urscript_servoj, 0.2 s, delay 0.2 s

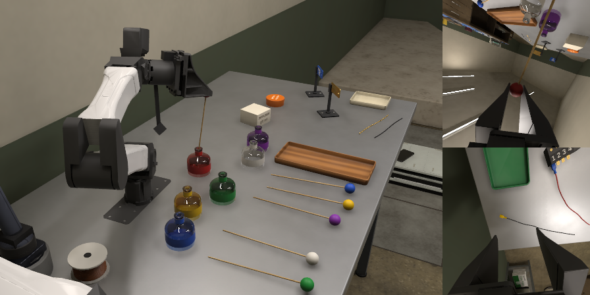R joints 0 29 70 85 90 1, 399 -295 114, -7 0 -100, 1 100 0, 75. L joints -109 -67 146 31 27 -10, 155 481 219, 71 69 -15, -71 69 -13, 24. Camera 593 -432 608, -35 81 -47, 92 40 0
servoj([0.0081, 0.5096, 1.2257, 1.4783, 1.5654, 0.0191]) # right
rq_move(0) # right
servoj([-1.9026, -1.1664, 2.5487, 0.5363, 0.4657, -0.1787]) # left
rq_move(174) # left

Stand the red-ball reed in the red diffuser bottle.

servoj([-1.9271, -1.1904, 2.5893, 0.5324, 0.4436, -0.1966]) # left
rq_move(177) # left
